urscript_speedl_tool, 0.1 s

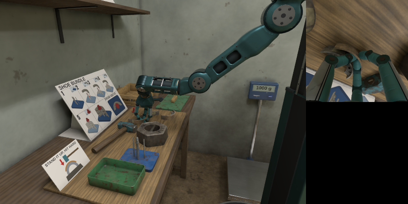R -62 468 988, -12 99 7, -22 4 -97, 3, tips 0 -8 151, 11 6 152, -8 4 150. Base. Camera 501, -1 35 94, 100 2 0

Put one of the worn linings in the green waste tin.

speedl(in_tool([-0.007, 0.003, -0.044, 0.00, 0.00, 0.00]), a=5)
rq_move(255)
set_thumb([0.000, 0.000, 0.000])
set_index([0.000, 0.000, 0.000])
set_middle([0.000, 0.000, 0.000])
set_base([0.000, 0.000, 0.00])
